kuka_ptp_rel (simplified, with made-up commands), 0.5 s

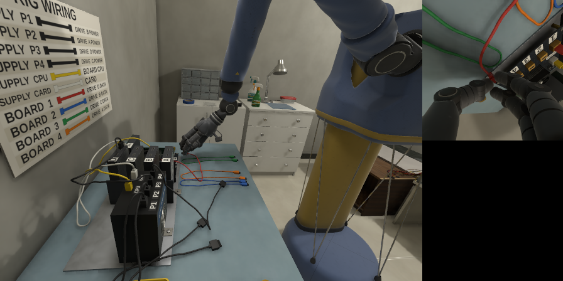R joints 149 56 95 123 27 -42 137, 35 -935 847, 3 -64 -77, 71 -53 47, 0, tips 0 -10 176, 15 12 179, -15 6 177. Torso joints 685. Base. Camera 787 -901 1231, -91 9 -41, 7 100 7

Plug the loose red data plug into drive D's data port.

PTP_REL {A1 -1.13, A2 -3.56, A3 11.82, A4 -1.42, A5 -25.67, A6 6.40, A7 27.38}
SET_thumb({thumb_x 0.0, thumb_y 2.0, thumb_z -1.5})
SET_index({index_x 0.0, index_y -2.9, index_z -0.9})
SET_middle({middle_x 0.0, middle_y -1.3, middle_z -0.5})
